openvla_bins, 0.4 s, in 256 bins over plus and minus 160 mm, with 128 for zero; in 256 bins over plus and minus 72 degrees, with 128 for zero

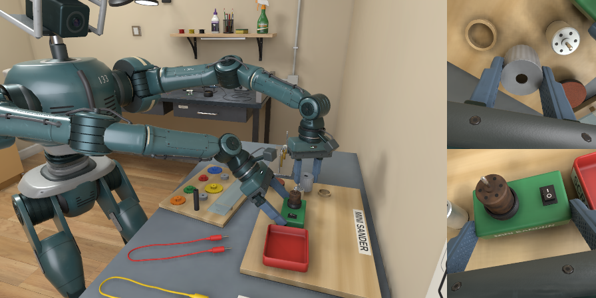R 151 148 745, 69 72 6, -30 37 -88, 103. L 234 83 843, 0 92 39, -99 4 -10, 41. Base. Camera 469, -1 -92 -39

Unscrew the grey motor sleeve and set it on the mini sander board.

128 128 128 128 128 128 217 128 137 132 128 128 128 129 128 128 128
